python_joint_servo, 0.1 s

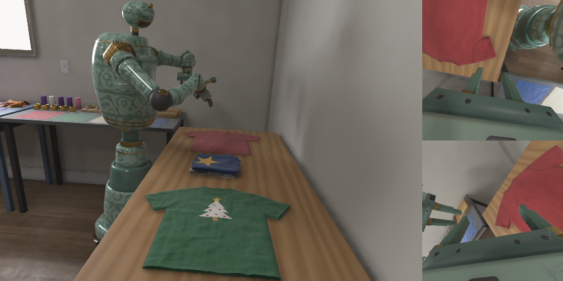R joints 55 31 -63 113 90 -57 38, 415 52 268, 10 85 -52, 73 -42 -54, 110. L joints 81 55 -75 143 130 -122 39, 293 196 275, 1 -1 -100, -100 0 -1, 44. Torso joints 401. Base. Camera 547 -1476 501, -5 95 -30, 100 7 5
right.servo_j([0.963, 0.543, -1.105, 1.975, 1.575, -0.987, 0.660])
right.gripper.move(0.110)
left.servo_j([1.409, 0.952, -1.307, 2.491, 2.268, -2.125, 0.677])
left.gripper.move(0.044)
torso.move(0.401)
base.move(0.000, 0.000, 0.000)

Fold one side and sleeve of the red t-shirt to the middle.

right.servo_j([1.082, 0.553, -1.182, 1.987, 1.724, -1.242, 0.637])
left.servo_j([1.408, 0.953, -1.306, 2.492, 2.267, -2.124, 0.677])
